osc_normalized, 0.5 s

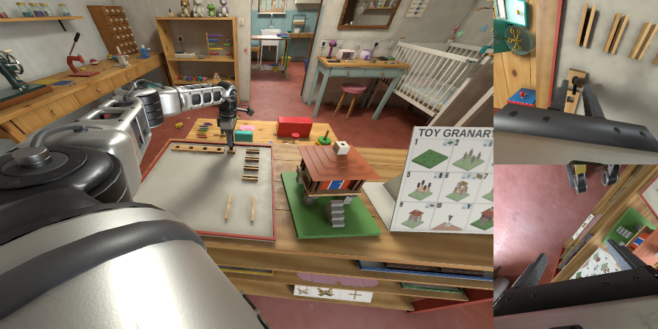R 343 -212 385, 0 0 -100, 0 100 0, 110. L 482 512 65, 0 0 -100, -79 -61 -1, 28. Base. Head 43 43. Camera 100 57 478, 53 50 -68, 69 -73 0

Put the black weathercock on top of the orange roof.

[0.000, 0.000, 0.000, 0.000, 0.000, 0.000, -1.00, -0.001, 0.001, -0.094, 0.000, 0.000, 0.000, 0.49, 0.000, 0.000, 0.000, 0.000, 0.000]
